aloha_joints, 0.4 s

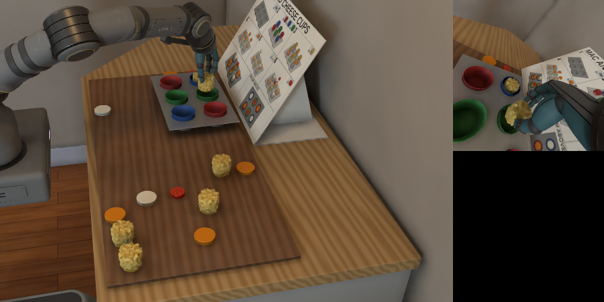R joints 30 54 64 80 -32 41 -26, 581 172 99, -1 0 -100, 59 81 0, 35, tips 13 15 104, 18 63 105, 4 63 105. Torso joints 532. Base. Camera 286 -1123 788, 22 79 -57, 97 -25 3
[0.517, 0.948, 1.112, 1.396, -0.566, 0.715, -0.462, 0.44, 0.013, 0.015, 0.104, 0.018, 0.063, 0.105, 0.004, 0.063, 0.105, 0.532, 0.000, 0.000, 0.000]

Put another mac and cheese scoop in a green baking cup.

[0.511, 0.961, 1.104, 1.383, -0.571, 0.709, -0.471, 0.25, 0.013, 0.022, 0.104, 0.018, 0.058, 0.104, 0.004, 0.062, 0.105, 0.532, 0.000, 0.000, 0.000]
